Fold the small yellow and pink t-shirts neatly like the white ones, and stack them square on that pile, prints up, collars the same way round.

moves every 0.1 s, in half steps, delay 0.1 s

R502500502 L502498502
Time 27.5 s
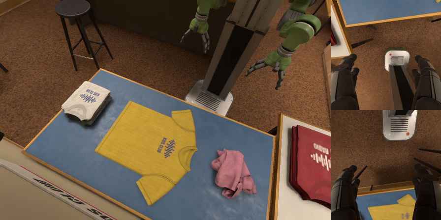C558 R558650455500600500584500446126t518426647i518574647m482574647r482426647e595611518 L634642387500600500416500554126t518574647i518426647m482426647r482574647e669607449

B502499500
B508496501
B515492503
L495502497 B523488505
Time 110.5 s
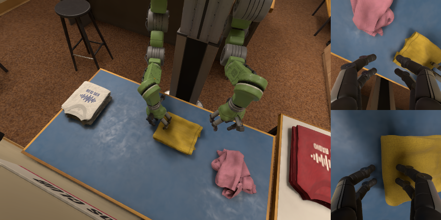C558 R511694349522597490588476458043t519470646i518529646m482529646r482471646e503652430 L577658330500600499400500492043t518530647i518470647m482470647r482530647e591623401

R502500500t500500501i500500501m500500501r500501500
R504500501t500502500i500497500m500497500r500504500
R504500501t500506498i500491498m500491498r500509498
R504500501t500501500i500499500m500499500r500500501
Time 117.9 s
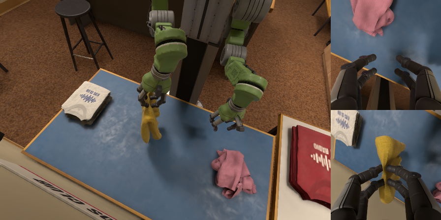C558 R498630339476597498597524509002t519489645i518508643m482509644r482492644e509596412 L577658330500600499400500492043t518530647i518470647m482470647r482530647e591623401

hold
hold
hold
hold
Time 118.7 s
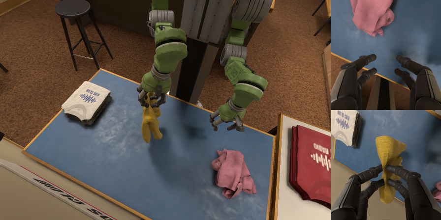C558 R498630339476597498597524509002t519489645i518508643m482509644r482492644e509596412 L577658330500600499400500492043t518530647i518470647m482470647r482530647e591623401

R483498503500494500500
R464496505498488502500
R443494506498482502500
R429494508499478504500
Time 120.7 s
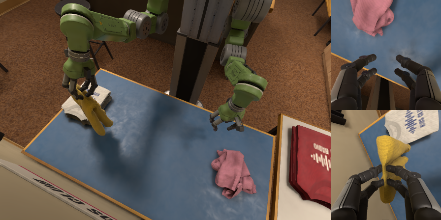C558 R433628344476594474565535568002t519489645i518508643m482509644r482492644e482603421 L577658330500600499400500492043t518530647i518470647m482470647r482530647e591623401

R436502515498480502500
R436502515498482502500
R436502515500482502500
R437502515500480502500
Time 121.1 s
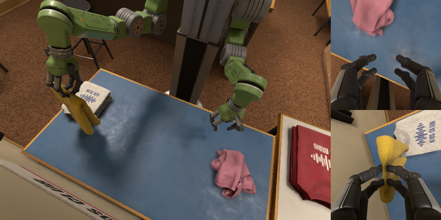C558 R419629347480593470554536576002t519489645i518508643m482509644r482492644e474603421 L577658330500600499400500492043t518530647i518470647m482470647r482530647e591623401

R437504515498480502500
R442504514498482502500
R452504512498484502500
R467500511498488502500
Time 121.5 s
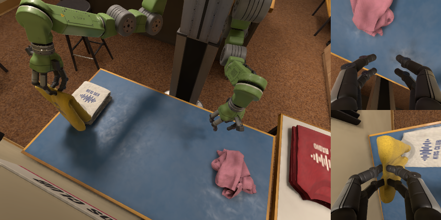C558 R406630349484593467543536583002t519489645i518508643m482508644r482492644e466600422 L577658330500600499400500492043t518530647i518470647m482470647r482530647e591623401

R484500507
R497498504
R504498501500500502500
R504496501
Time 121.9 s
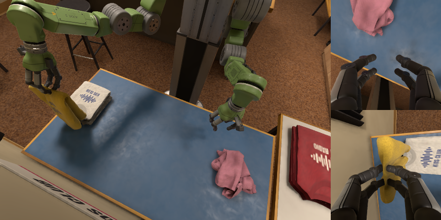C558 R401631351486593466538537585002t519489645i518507643m482508644r482492644e462600422 L577658330500600499400500492043t518530647i518470647m482470647r482530647e591623401

hold
hold
hold
R504498501
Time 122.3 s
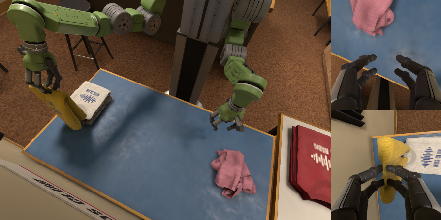C558 R401630350485593466538538584002t519489645i518507643m482508644r482492644e463600422 L577658330500600499400500492043t518530647i518470647m482470647r482530647e591623401

hold
hold
R504498503
hold
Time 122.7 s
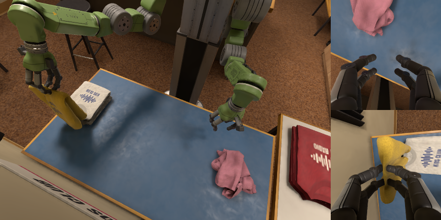C558 R401630350485593466538538584002t519489645i518507643m482508644r482492644e463600422 L577658330500600499400500492043t518530647i518470647m482470647r482530647e591623401

hold
hold
hold
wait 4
R496498491
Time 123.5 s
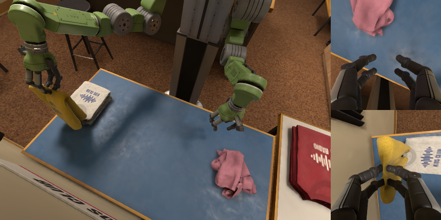C558 R401630350485593466538538584002t519489645i518507643m482508644r482492644e463600422 L577658330500600499400500492043t518530647i518470647m482470647r482530647e591623401

R490498478
R487498465
R484500460
R485500466
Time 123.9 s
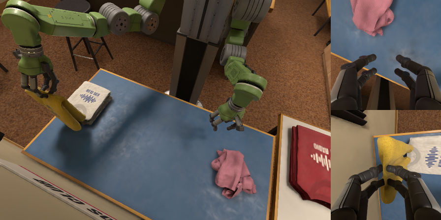C558 R399631345485593466538537585002t519489645i518507643m482508644r482492644e461598419 L577658330500600499400500492043t518530647i518470647m482470647r482530647e591623401

R490502478
R496510489498500502500
R500520498495500503500
R504530503
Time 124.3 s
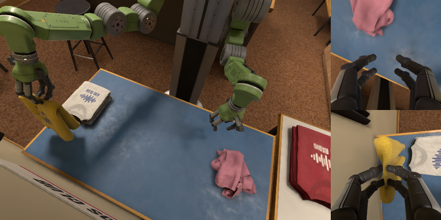C558 R396633340485593465538538584002t519489645i518507643m482508644r482492644e458596415 L577658330500600499400500492043t518530647i518470647m482470647r482530647e591623401

R504536503495500503500
R503534505
R504526509496500501500
R510518520496498501500
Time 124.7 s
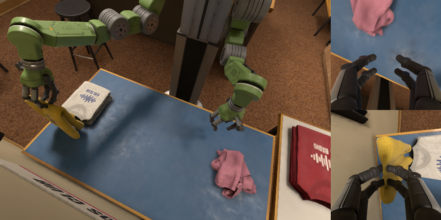C558 R397640340483591463538541583002t519489645i518507643m482508644r482492644e460602416 L577658330500600499400500492043t518530647i518470647m482470647r482530647e591623401

R516514532495498503500
R520512541
R521510545498500502500
R521512545496500501500
